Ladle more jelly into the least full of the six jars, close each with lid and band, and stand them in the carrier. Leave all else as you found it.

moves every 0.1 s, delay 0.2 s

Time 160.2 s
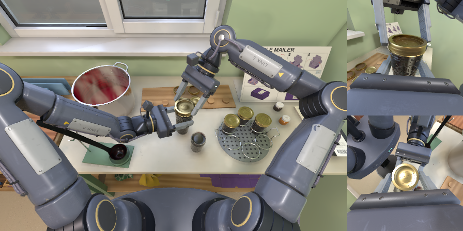C554 R508611340456579459432500573073e597581320 L513625342592515537538500407064e413556305 E500554

R500498500501533500500e526489471
R500498500501542500500 L500499498501500500500
R500498501500545500500
R499498501500542500500
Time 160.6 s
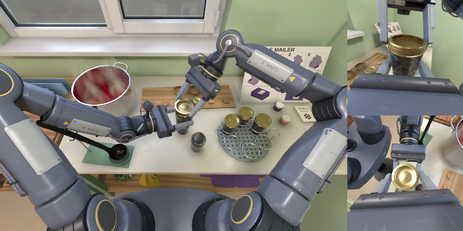C554 R508611340446580472454500589073e603578313 L513625342592515537538499407064e413556304 E500554

R499498500500533501500
R500498500500517501500
R500498500499505500500
R500498500499501500500
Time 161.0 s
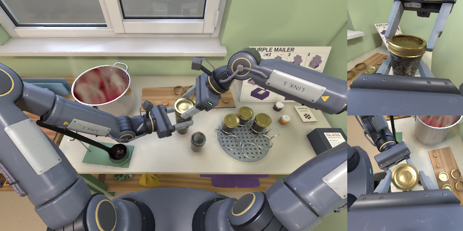C554 R508612341440580504506499600073e609563294 L513625342592515537538500407064e412556305 E500554

hold
hold
hold
R500500499500500500513
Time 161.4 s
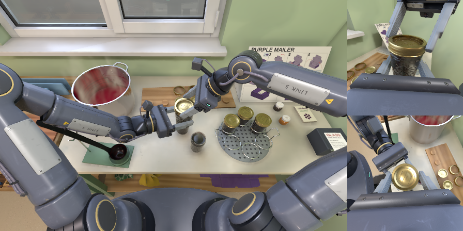C554 R508612341440580509515500599073e608562292 L513625342592515537538499407064e412556305 E500554

hold
R500499499
hold
R500500499500499500500
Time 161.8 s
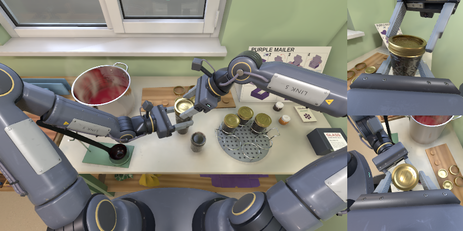C554 R508612341440580510515500599073e608562292 L513625342592515537538499407064e412556305 E500554

R499501498500490494500
R499502498499478487500
R499502498500470483500
R500503498503466482500
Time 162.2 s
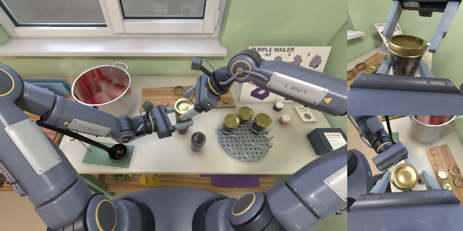C554 R508612341442581506510499600086e607563295 L513625342591515537538500407064e412556305 E500554

R501503497505464482500
R502502497507463483500
R502502498509462487500
R502502499510459489500
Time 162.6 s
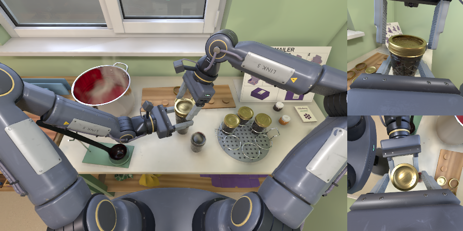C554 R508613340468594487460499592086e595566311 L513625342591515537538500407064e413556305 E500554

R501502499510458491500
R501501499510456493500
R501501499510454496500
R501500500508453498500e497503504
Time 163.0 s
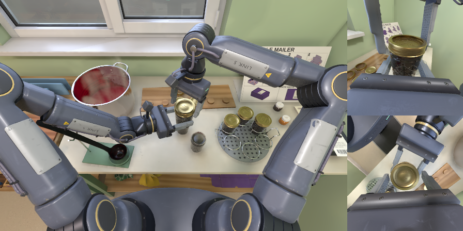C554 R509614340492599489416499554086e586567319 L513625342591515537538500407064e413556305 E500554

R500500500506455499500e499501502
R500500499503459500500e500502501
R500500499501473500500
R500499499500489500500
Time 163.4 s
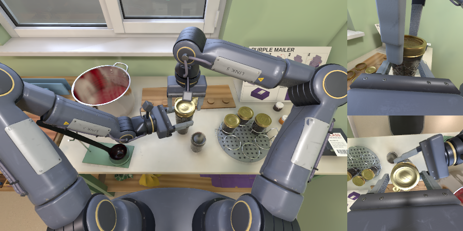C554 R509615341500600499401500487086e583569321 L513625342592515537538500407064e413556305 E500554

hold
hold
hold
hold
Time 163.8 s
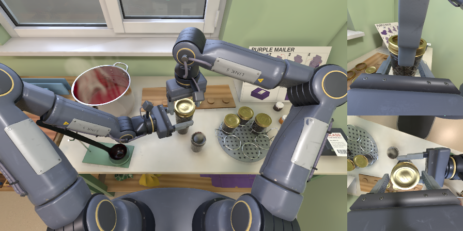C554 R509614341500600500407500463086e583569321 L513625342591515537538500407064e413556305 E500554

R501499499
hold
hold
hold
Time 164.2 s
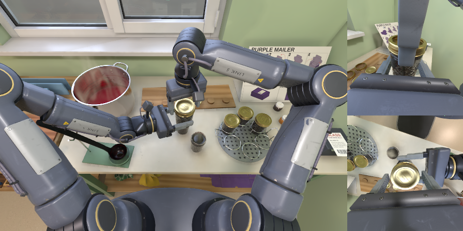C554 R509614341500600500407500464086e583569321 L513625342592515537538500407064e413556305 E500554

R501499498501500500460
R501499498501500500460
R500499499500500500460
hold
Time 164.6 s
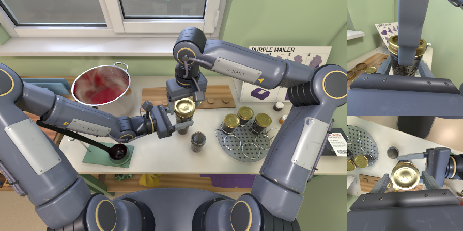C554 R509614341500600500407500464086e584569321 L513625342592515537538500407064e413556305 E500554

R500500499500500500490
R501500499500500500490
R501500499500508500490
R501500499500527500500
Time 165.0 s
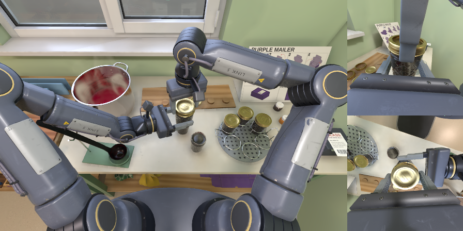C554 R509614341500600500407500463073e584569321 L513625342592515537538500407064e413556305 E500554

R500500499500543500500
R500500499500549500500
R500500499500551500500
R500500499500550500500
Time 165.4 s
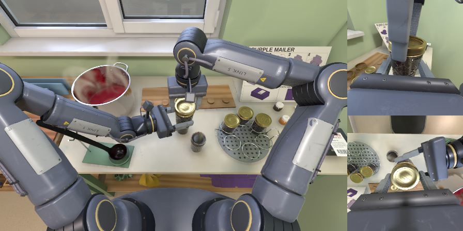C554 R509614341500600500400500498073e584565318 L513625342592515537538500407064e413556305 E500554

R500500499500551500500
R500500499501551500500
R500500499501551500500
R500500499500550500500
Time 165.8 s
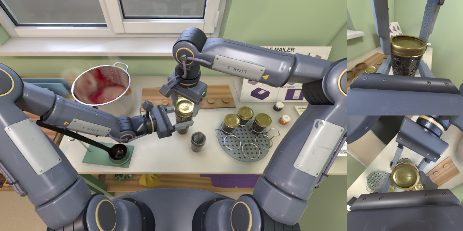C554 R509614341500600500426500567073e582558313 L513625342592515537538500407064e413556305 E500554

R500500499500551500500
R500500499501550500500
R500500499501550500500
R500500499501551500500
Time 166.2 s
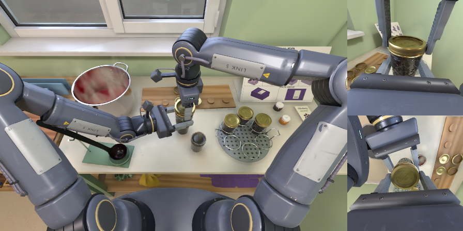C554 R509615341500600499492501600073e580551307 L513625342592515537538500407064e413556305 E500554

R500500500500551500500
R500500500500550500500
R500500500501551500500
R500500499501551500500
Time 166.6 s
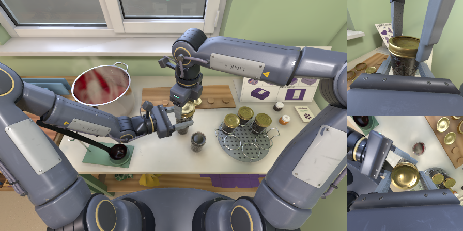C554 R509615341500600499562500578073e577546302 L513625343592515537538500407064e413556305 E500554

R500500499501551500500
R501500499501551500500
R501500500500551500500
R501500500500551500500
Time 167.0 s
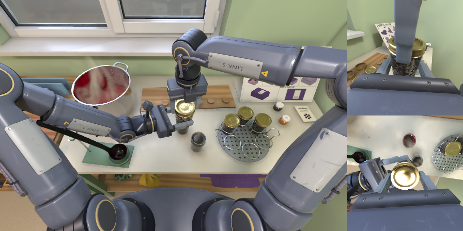C554 R509615341500600500599500514073e574542298 L513625343591515537538500407064e413556305 E500554

R500500500500550499500
R500500499500551499500
R500500499501552500500e495496497
R501500500501551500500
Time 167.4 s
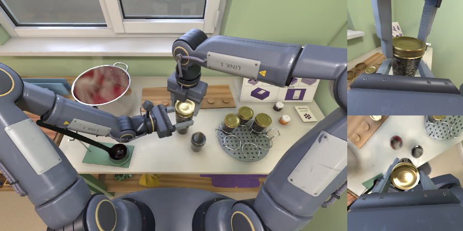C554 R509615341500600499582500443073e570539295 L514625343592515537538500407064e413556305 E500554

R501500500500545500500
R499500500500527500500 L500498500500498500490
L500498500500497500490
L500498499501497500490
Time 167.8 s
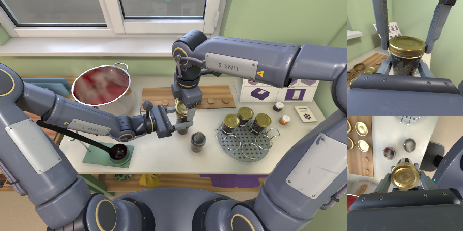C554 R510616341500600500534500406075e568538293 L513626342592515535536500407063e412557305 E500554

hold
hold
hold
L500498500501497500533
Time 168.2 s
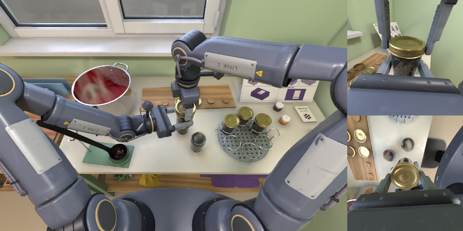C554 R509616341500600499521499402073e568538293 L514626342592515535536499407063e412557305 E500554

hold
hold
hold
hold
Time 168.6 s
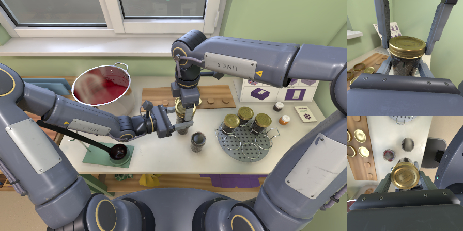C554 R510616341501600499521499402073e568538293 L514626342592515535536499407063e412557305 E500554

hold
hold
hold
R507497501501496500500
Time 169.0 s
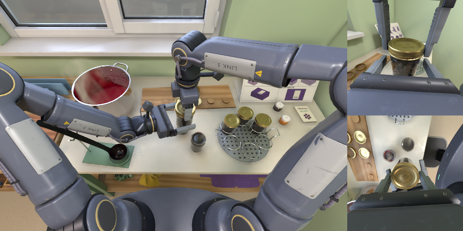C554 R509616341500600500518500402073e568538293 L514625342592514537538500407096e413556305 E500554

R525495508501489500500
R543496513500481500500
R554499511500475500500
R559505505500471500500
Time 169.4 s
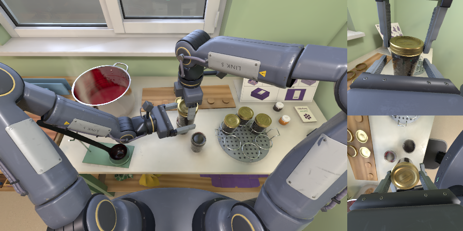C554 R514615343500600500526500403073e571538291 L514625343591514538538500408096e413556305 E500554

R562510500500469500500
R562515497500468500500
R559517495501468500500
R560518494501468499500
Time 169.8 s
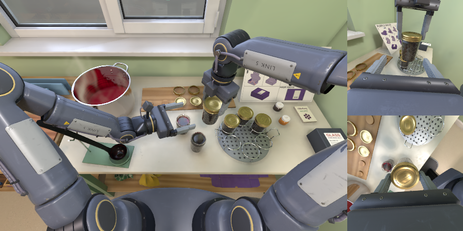C554 R538618346499600500562500422073e580538283 L513625342591515538538500408096e413556305 E500554

R559517494500469499500
R559517494500469499500
R560517494500469500500
R560517494500468500500
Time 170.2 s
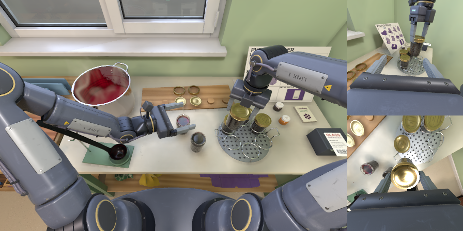C554 R561626345500600500588501453073e586538276 L513625343591515538538500408096e412556305 E500554

R559516494500469499500
R557513494500470499500
R548508494500474500500
R536504496500481500500
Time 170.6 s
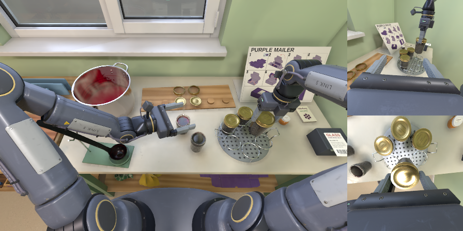C554 R587634344499600500600501497073e590540274 L513625343591515538538500408096e412556305 E500554

R517500498501491499500
R504498499501497499500
R498497499500499500500
hold
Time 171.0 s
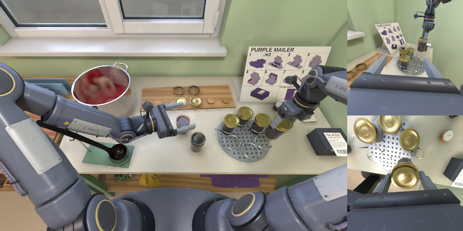C554 R606638342500600500595500530073e594542274 L513625343591515538538500408096e412556305 E500554

hold
hold
hold
R498496500
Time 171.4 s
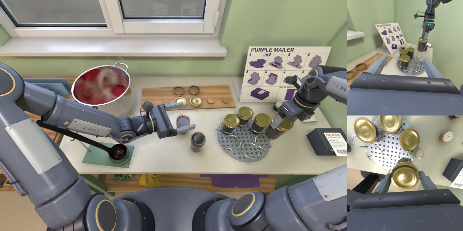C554 R606638342500600500595500531073e594542274 L513625343591515538538500408096e412556305 E500554

L498499499
hold
hold
hold
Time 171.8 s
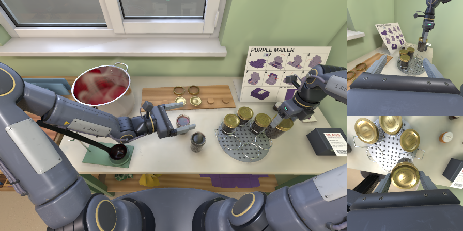C554 R606638342500600500595500531073e594542274 L513625343591515538538500408096e412556305 E500554

R499511497
R499525496
R499534497
R499536498
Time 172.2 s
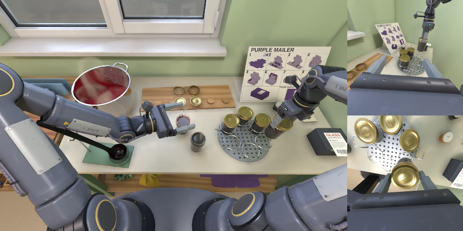C554 R606640342500600500595500531073e595542275 L513625343591515538538500408096e412556305 E500554

R499535499
R499531499
R499525499
R499518499
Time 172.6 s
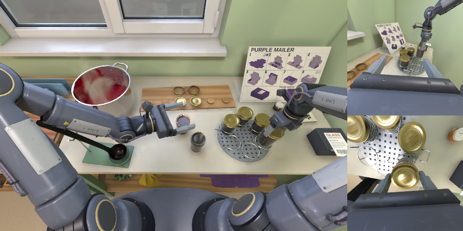C554 R605656342500600500595500531073e599547281 L513625343591515538538500408096e412556305 E500554

R499512499
R499507500
R499502499
hold
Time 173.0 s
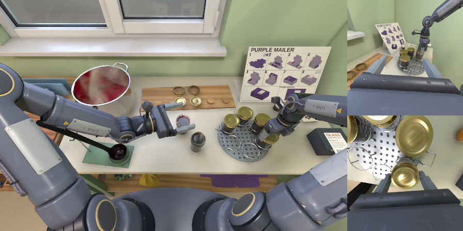C554 R605665342500600500595500531073e602552285 L513625343591515538538500408096e412556305 E500554

hold
hold
R499500499500500500510
R499500499500500500508
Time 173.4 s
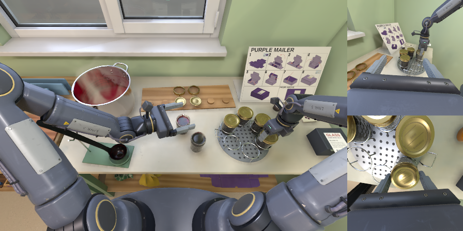C554 R605666342500600500595500531073e603552286 L513625343591515538538500408096e412556305 E500554

hold
hold
hold
hold
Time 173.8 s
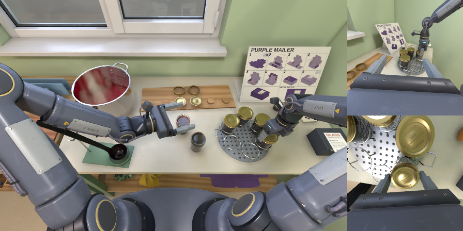C554 R605666342500600499595500531082e602552286 L513625343591515538538500408096e412556305 E500554

R500496499 L497500499
R500485499 L483504502
R497475501501500500500 L466509506
R484475510503498501500 L452512509
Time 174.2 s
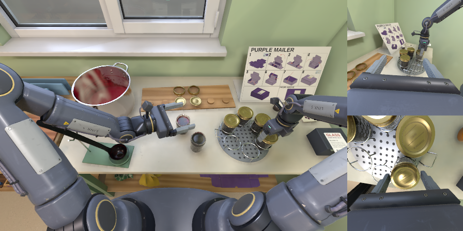C554 R605666342500600500595500531081e602552286 L513625343591515538538500408096e412556305 E500554

R469481520506495502500 L446514510
R458488529508493503500 L445515511
R450492534509492503500 L447514510
R448496536509492504500 L456510508
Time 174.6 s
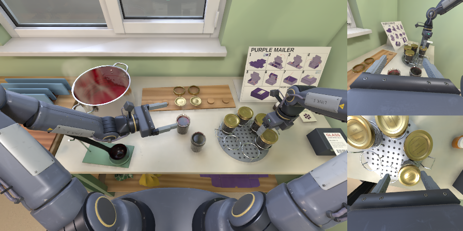C554 R599657346498600504594500534081e599548283 L495630346591514538538500408096e403558299 E500554

R448498536510492504500 L466506506500501501500
R446500537510492505500 L480503503
R446501536510492505500 L494500500500500500500
R447502535509492506500
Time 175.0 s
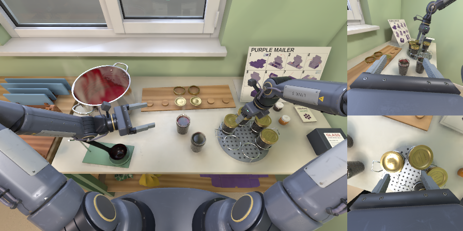C554 R577655362492598517589500545081e597550290 L475635350592515537538500407096e398559295 E500554

R447503535509492506500 L501499499
R447506535509492506500
R447508535509492506500
R447510535509492506500
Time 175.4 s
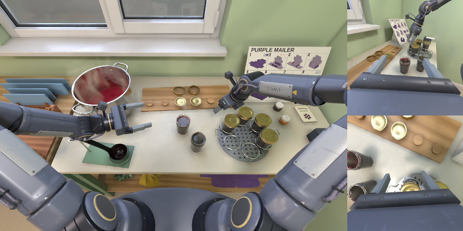C554 R557656375482595527584500554081e594556303 L473635350592515537538500407096e398559294 E500554

R449512534509493506500
R450515533509493507500
R452518531508492507500
R458519527507493506500
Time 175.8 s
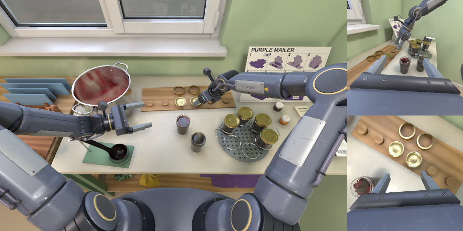C554 R533660390471589535577500564081e587566317 L473635350592515537538500407096e398559294 E500554

R467518522506494505500e486532522
R482511512504497503500
hold
R501499499501500501500
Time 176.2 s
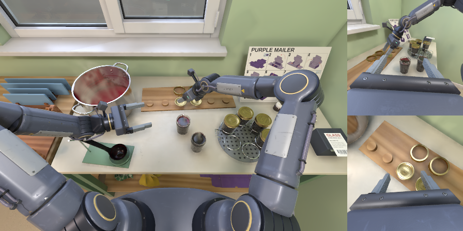C554 R512669404457581541569500572081e580580329 L473635350592515537538500407096e398559294 E500554

hold
hold
hold
hold
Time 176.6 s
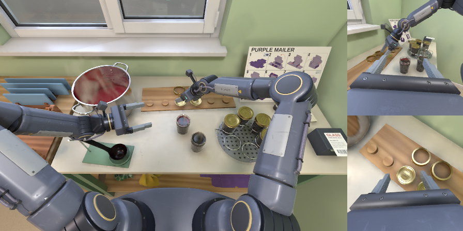C554 R510669405456579542568500573081e580582330 L473635350592515537538500407096e398559294 E500554

R502500499
R502501499 L502499499
hold
hold
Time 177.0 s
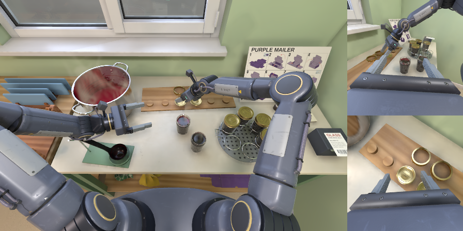C554 R511670405456579542569500573081e580582329 L473635350592515537538500407096e398559294 E500554

R501499499
hold
R499502501
R493513507
